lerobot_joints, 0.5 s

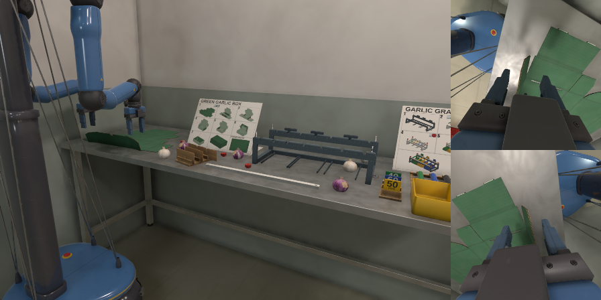R joints -16 -10 112 0 -101 115, 360 -137 105, 0 0 -100, -99 16 0, 60. L joints -1 -13 114 0 -101 102, 353 210 104, 0 0 -100, 98 19 0, 60. Torso joints 821. Base. Camera -747 -1230 435, 85 45 -27, 47 -88 1
{"right_j1.pos": -15.7, "right_j2.pos": -10.1, "right_j3.pos": 111.6, "right_j4.pos": 0.0, "right_j5.pos": -101.5, "right_j6.pos": 114.6, "right_grip.pos": 64, "left_j1.pos": -1.1, "left_j2.pos": -13.1, "left_j3.pos": 114.0, "left_j4.pos": 0.0, "left_j5.pos": -100.9, "left_j6.pos": 102.2, "left_grip.pos": 64, "t1.pos": 821.2, "forward.pos": 0.0, "left.pos": 0.0, "turn_left.pos": 0.0}

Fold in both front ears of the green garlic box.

{"right_j1.pos": -15.9, "right_j2.pos": -10.4, "right_j3.pos": 108.8, "right_j4.pos": 0.0, "right_j5.pos": -98.4, "right_j6.pos": 114.8, "right_grip.pos": 61, "left_j1.pos": -1.1, "left_j2.pos": -13.4, "left_j3.pos": 111.3, "left_j4.pos": 0.0, "left_j5.pos": -97.8, "left_j6.pos": 102.2, "left_grip.pos": 61, "t1.pos": 821.1, "forward.pos": 0.0, "left.pos": 0.0, "turn_left.pos": 0.0}
